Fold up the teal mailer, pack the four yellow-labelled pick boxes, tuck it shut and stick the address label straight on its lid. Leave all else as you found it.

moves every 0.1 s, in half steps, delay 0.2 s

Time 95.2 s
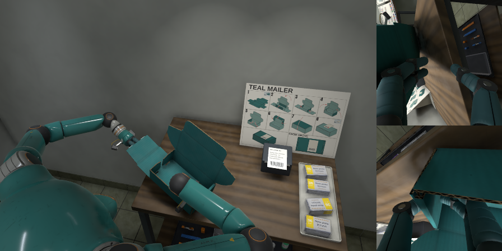C541 R497740414526590535426495567007t500485647i512510646m488508644e530679337 L435737473568550445471586542040t500529646i512473647m488472646e336692464

Rt500489499i500513501m500514502
Rt500483499i500523501m500522502
Rt500484500m500520502
Rt500490499i500512500
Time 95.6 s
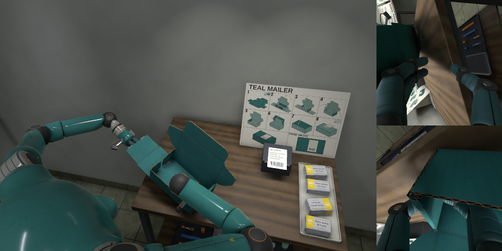C541 R497740414526590535425496567022t500478646i512518646m488516645e530679337 L435737473567550445471586542040t500529646i512473647m488472646e336692464

Rm500506500
Rm500503500
hold
Ri500502500
hold
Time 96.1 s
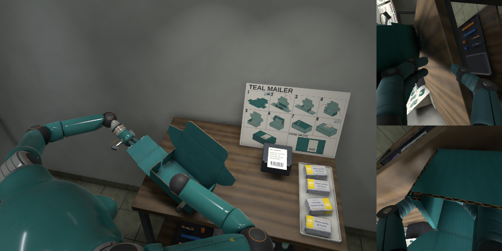C541 R497740414526590535425495567051t500465645i512533646m488533647e530679337 L435737473567550445471586542040t500529646i512473647m488472646e336692464

R499500504495500503500
R496500507488502506500
R496500509484502507500
R493502511484502509500i500502501
R493502511484502509500
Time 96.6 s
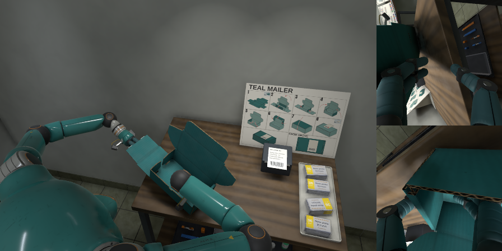C541 R496740415523593529426498567051t500465645i512533646m488534647e529678340 L435737473567550445471586542040t500529646i512473647m488472646e336692464

R496502509484502509500i500504501
R496504509484502509500
R495504511482502508500i500507501
R493504511482500508500
